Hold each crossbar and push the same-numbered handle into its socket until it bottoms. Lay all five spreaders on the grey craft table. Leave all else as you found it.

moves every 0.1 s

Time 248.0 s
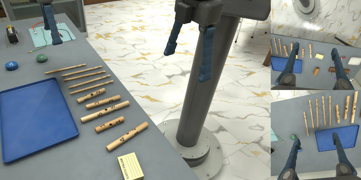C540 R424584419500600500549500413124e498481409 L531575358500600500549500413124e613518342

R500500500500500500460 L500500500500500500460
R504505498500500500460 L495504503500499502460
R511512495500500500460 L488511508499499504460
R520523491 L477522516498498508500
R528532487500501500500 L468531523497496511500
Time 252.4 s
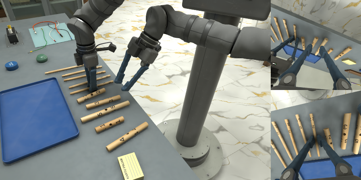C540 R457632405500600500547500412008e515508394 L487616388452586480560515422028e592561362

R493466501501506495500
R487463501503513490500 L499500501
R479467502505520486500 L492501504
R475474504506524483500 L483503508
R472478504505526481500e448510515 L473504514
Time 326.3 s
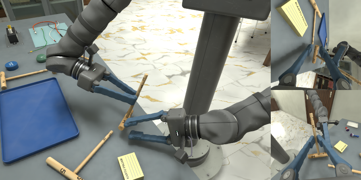C540 R500604358589530467471481406008e500525397 L494621344410535525471408527028e622550344

R475496534506498517500 L522460490
R465509547508497524500 L516465495
R461515552509496526500e515489495 L511474498
R459519554510496527500e517496495 L507486499
R459520555510496528500e519502494
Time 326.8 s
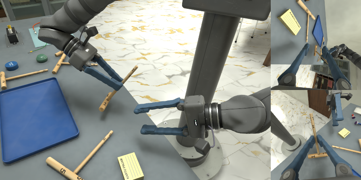C540 R486605377575561474480484403008e505518395 L503606340410535524471408527050e631539339

R458520555510496528500e522508493
R458520555510496529500e524514493
R458520555509497529500e523519494
R458520555509497529500
R457519555509497529500
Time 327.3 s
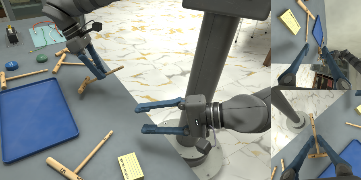C540 R468614400544589487490490401008e514523392 L503606340410535525472408527050e631539339

R457519554508497529500
R458519553508497528500e520536499
R461519550507497527500e516530501
R468520541506497522500e511525502
R476523531505498517500e508522502
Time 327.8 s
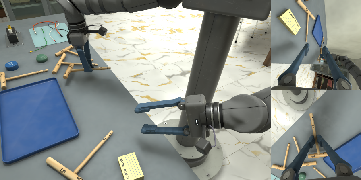C540 R450622422507600498496498400008e521536392 L503606340410535525472408527050e631539339

R486525518503499510500e505521503
R494525508
R499521502
R500516500
R500509500
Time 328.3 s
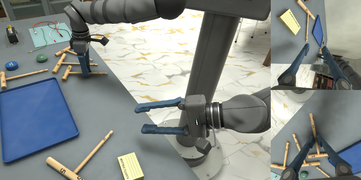C540 R447631427498600500497500400008e522544393 L503606340410535525471408527050e631539339

R500504500500500500511
R501502500500500500500
hold
hold
hold
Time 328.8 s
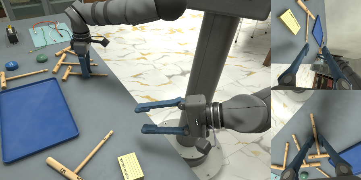C540 R447632427497600500497500400019e522545394 L503606340410535525472408527050e631539339

hold
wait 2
R500491499
R500479499500500500531
R499463500e498468494
R500453500e497455494
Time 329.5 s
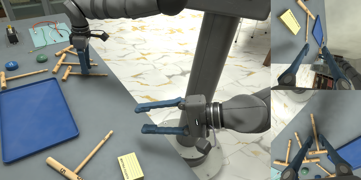C540 R447624427497600500497500400035e522540393 L503606340410535525472408527050e631539339

R500449500e496448495
R501450500e498450497
R500459500e498459499
R500470500e499470500
R500484500
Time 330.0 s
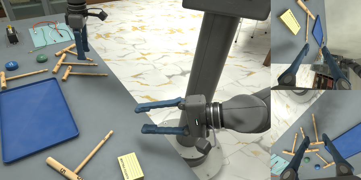C540 R447606427497600500497500400050e522521391 L503606340410535525472408527050e631539339

hold
hold
hold
hold
hold
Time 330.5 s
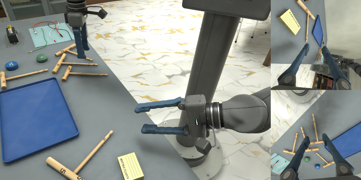C540 R447605427497600500497500400050e522519391 L503606340410535525472408527050e631539339

hold
hold
hold
hold
hold
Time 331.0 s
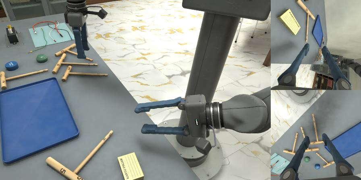C540 R447605427497600500497500400050e522519391 L503606340410535525472408527050e631539339

done
